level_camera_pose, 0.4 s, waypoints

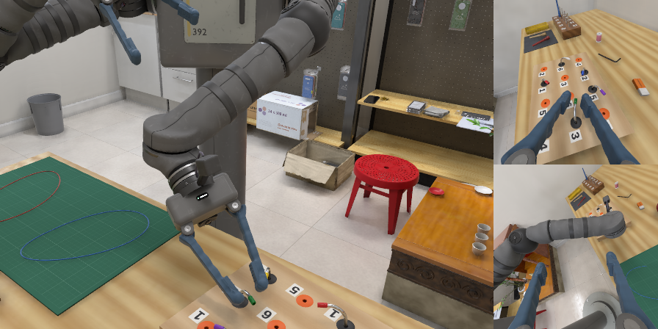R -146 144 793, 70 60 -39, -68 41 -61, 124. L 8 419 446, 49 60 -63, -86 25 -44, 21. Camera 516, 1 45 89, 100 -2 0
R463536448570560461432541439124 L502605362549560437414525456021

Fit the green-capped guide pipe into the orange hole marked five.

L503607360549560436413524456021
